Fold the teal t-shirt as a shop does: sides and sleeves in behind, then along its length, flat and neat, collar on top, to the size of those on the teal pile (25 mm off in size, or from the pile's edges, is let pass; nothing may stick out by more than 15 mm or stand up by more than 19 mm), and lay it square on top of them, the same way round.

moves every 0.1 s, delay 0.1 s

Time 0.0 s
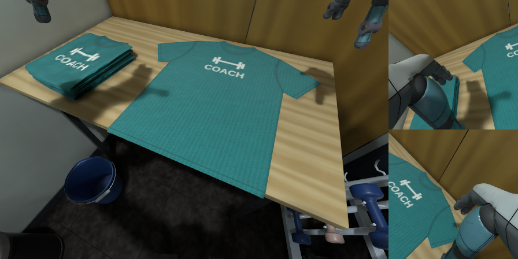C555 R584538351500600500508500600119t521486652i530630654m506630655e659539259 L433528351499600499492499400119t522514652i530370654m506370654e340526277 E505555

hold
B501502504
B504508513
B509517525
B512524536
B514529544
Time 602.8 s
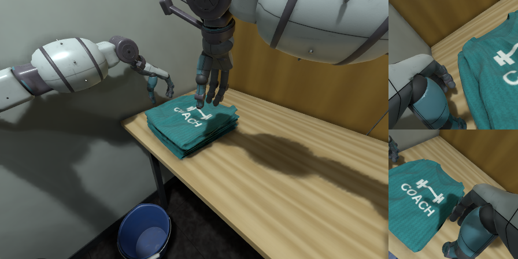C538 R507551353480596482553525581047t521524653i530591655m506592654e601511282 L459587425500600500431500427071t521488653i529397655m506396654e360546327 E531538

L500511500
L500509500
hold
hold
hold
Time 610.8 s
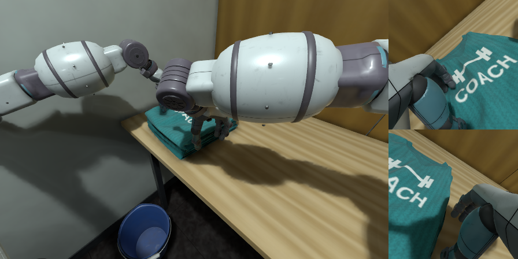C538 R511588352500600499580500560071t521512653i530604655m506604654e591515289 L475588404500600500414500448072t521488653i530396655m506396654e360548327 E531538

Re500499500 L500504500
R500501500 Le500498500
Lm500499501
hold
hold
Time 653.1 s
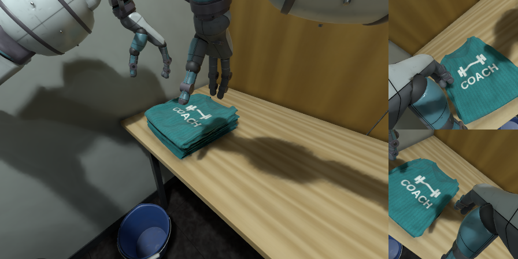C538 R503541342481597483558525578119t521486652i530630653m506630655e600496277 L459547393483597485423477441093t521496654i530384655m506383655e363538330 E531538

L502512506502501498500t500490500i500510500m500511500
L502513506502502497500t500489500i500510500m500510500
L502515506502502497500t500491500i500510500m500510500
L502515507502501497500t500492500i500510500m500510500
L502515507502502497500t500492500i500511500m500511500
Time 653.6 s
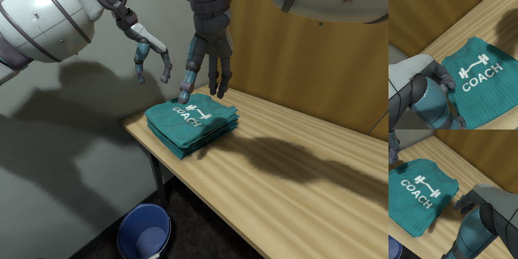C538 R503541342481597483558525578119t521486652i530630653m506630655e600496277 L460554396487599489420483443061t521482654i530400655m506400655e361538327 E531538

L502516506502502497500t500492500i500511500m500511500
L502517506502502497500t500491500i500511500m500511500
L502517506503502497500t500490500i500511500m500511500
L502517506503502496500t500491500i500506500m500505500
L502518506502502496500t500496500i500505500m500505500
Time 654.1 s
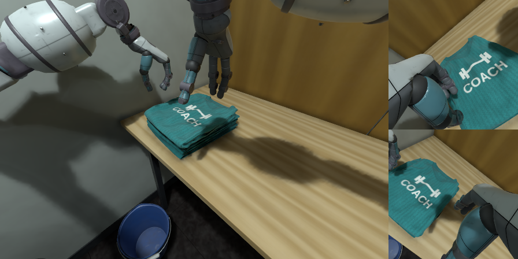C538 R503541342481597483558525578119t521486652i530630653m506630655e599496277 L462563400492599494417490445031t521468654i530417655m506416655e358540325 E531538

L501518506502502497500t500500499m500501500
L501518506503502497500t501496499i500505499m500503499
L502518505503502497500t500498500i500501500m500502500
L502517505502502497500t500498500i500501500m500501500
L501517504502502498500i500498500
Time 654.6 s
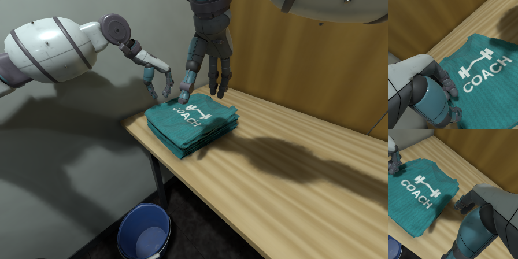C538 R503541342481597483558525578119t521486652i530630653m506630655e599496277 L463573403497600498414497449024t521465653i529420655m506419655e356542322 E531538

L501516503502502498500
L501516502
L500515501501501498500
L500514500
L500512500
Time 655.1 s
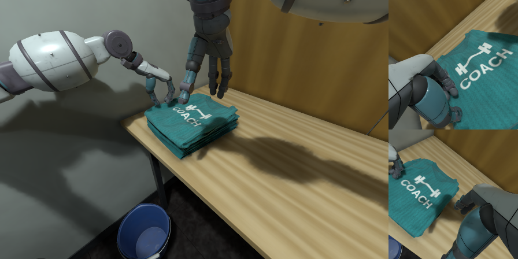C538 R503541342481597483558525578119t521486652i530630653m506630655e599496277 L463582404500600500413500451025t521464653i530419655m506419654e354542320 E531538

L500511500
L500511500
L500510500
L500507500
hold
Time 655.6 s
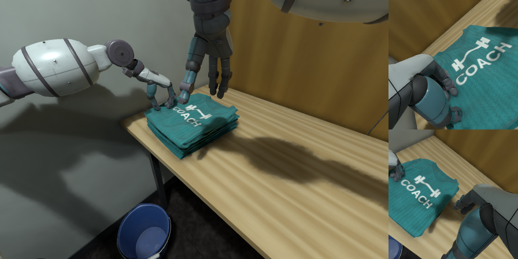C538 R503541342481597483558525578119t521486652i530630653m506630655e599496277 L463587404500600500413500451024t522464653i530419655m506419654e353543320 E531538

L500501500
Lt500501500
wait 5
Lt500500501
hold
hold
hold
hold
L500497500
L500493500t500501499
L500490500
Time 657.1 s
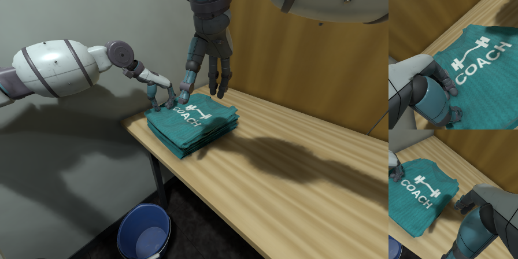C538 R503541342481597483558525578119t521486652i530630653m506630655e599496277 L463586404500600500413500451025t521465654i530419655m506419654e354543320 E531538

L500488500
L500486500500500501500
L500484500t500499500e503496503
L500483499499499501500e503496503
L500484498498498502500e503495504
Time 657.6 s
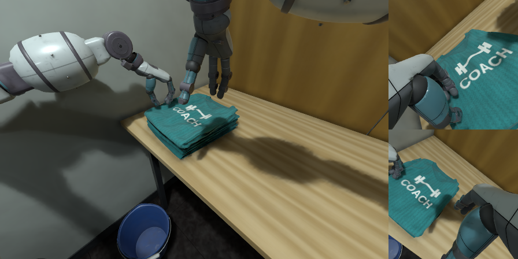C538 R503541342481597483558525578119t521486652i530630653m506630655e600496277 L463580404499600500413500450025t521465653i530419655m506419654e355542321 E531538

L500491499e502497503
L500496500e501500501
hold
hold
L500491497499499501500t500503500i500498500m500498500
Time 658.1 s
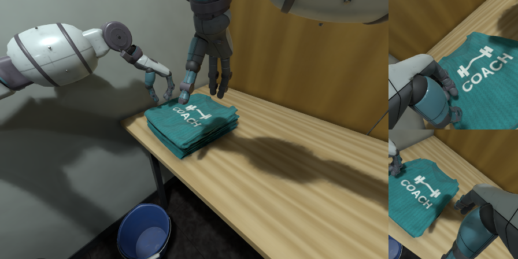C538 R503541342481597483558525578119t521486652i530630653m506630655e600496277 L463576403498600498414497449025t521464653i530419655m506419654e355541322 E531538

R500500500 L499483495498498502500t500506500i500495500m500494500
L499480493498498502500t500509500i500491500m500491500
L499480493498498503500t500510500i500490500m500490500
L498479493498497504500t500511500i500489500m500490500
L498480493497497504500t500511500i500489500m500489500
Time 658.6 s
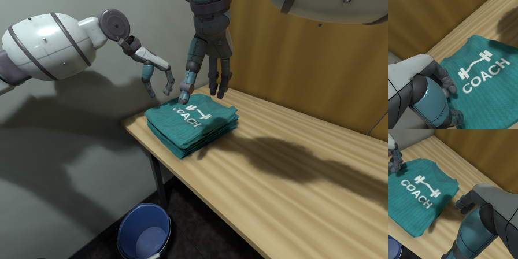C538 R503541342481597483558525578119t521486652i530630653m506630655e599496277 L462566400494600495416492446046t521475653i530409655m506408654e357540324 E531538

L498480493497498503500t500511500i500489500m500489500
L498480493497498503500t500511500i500490500m500489500
L497481493497498504500t500511500i500490500m500490500
L497482493497498504500t500512500i500489500m500489500
L498483493498498504500t500511500i500489500m500489500
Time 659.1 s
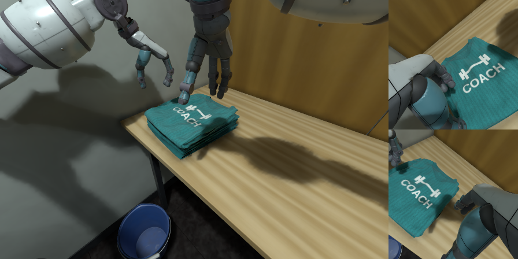C538 R503541342481597483558525578119t521486652i530630653m506630655e599496277 L461556396488599490419484443081t521492653i530391655m506391655e360539327 E531538

L498483493498498503500t500511500i500489500m500489500
L497484493498498503500t500511500i500490500m500490500
L497485494498498503500t500511499i500491500m500490500
L498487495498499503500t501508499i500493499m500491500
L498490495498499502500i500496499
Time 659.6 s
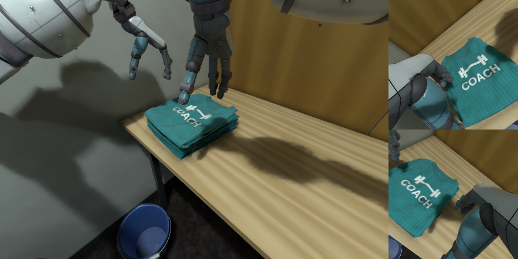C538 R503541342481597483558525578119t521486652i530630653m506630655e599496277 L459547393483597486423478441117t521511653i530373654m506374655e363537330 E531538

L498491495498499502500
L498492496t500501500
hold
hold
hold
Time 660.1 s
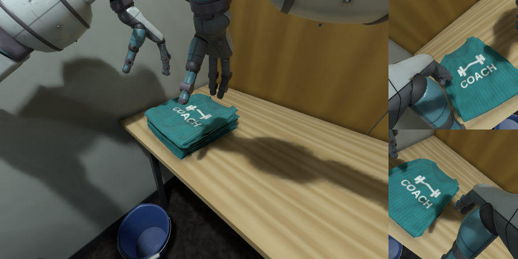C538 R503541342481597483558525578119t521486652i530630653m506630655e599496277 L458543391481597483424475440119t522514652i530370654m506370655e364536331 E531538

hold
L501502503500499500500t500495502i500503501m500504500
L501504506501498500500t500491502i500507501m500507500
L501506508501498499500t500489501i500510501m500510500e499498499
L502507510501499499500t499490500i500510500m500510500
L502508511502498498500t499490500i500509500m500510500
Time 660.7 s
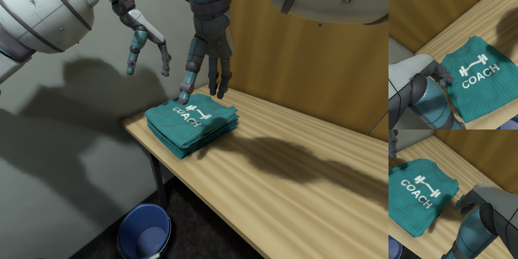C538 R503541342481597483558525578119t521486652i530630653m506630655e599496277 L459545393482597484425476438103t522503654i530380655m506379655e364537331 E531538

L502509512502498498500t500490500i500509500m500510500
L502510513502498498500t500490500i500510500m500511500
L503511513503497498500t500490500i500510500m500511500
L503512514503497498500t500491500i500510500m500511500
L502513515503497498500t500491500i500510500m500511500
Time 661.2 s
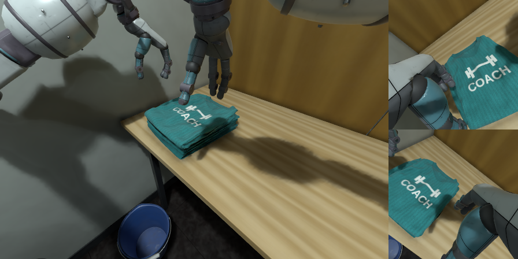C538 R503541342481597483558525578119t521486652i530630653m506630655e600496277 L460551400486598487427481434071t521487654i530396655m506396655e364538331 E531538

L502514515503497498500t500491500i500511500m500511500
L502514515503497497500t500492500i500511500m500510500
L502515515503497497500t500491500i500506500m500505500
L502516516503497498500t500492500i500506500m500506500
L502517515503497498500t500497500
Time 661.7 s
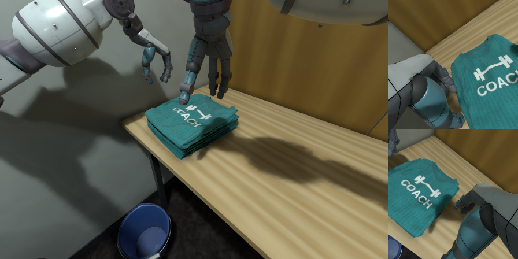C538 R503541342481597483558525578119t521486652i530630653m506630655e600496277 L461559409491599491430487429043t521474654i530411655m506410655e364541330 E531538

L502518515503497497500i500502500m500501500
L501517515503496497500t500495499i500504499m500502499
L501518514503496497500t500498500i500501500m500501500
L501517513503497498500t500499500m500501500
L501518513503498498500
